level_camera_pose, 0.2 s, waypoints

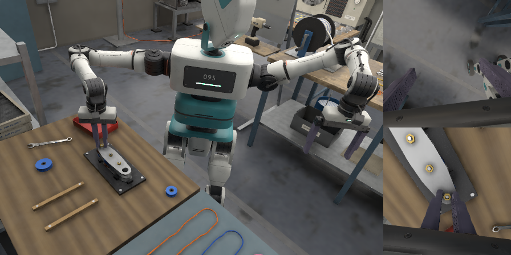R -287 771 850, 0 100 0, -100 0 -9, 19. L 518 604 703, 0 100 0, -99 0 11, 128. Base. Camera 845, 6 61 79, 100 -9 0
R428693462500600500400500491019 L629651426500600500401500511128 B500500500

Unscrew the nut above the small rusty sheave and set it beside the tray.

R428693462500600500407500538019
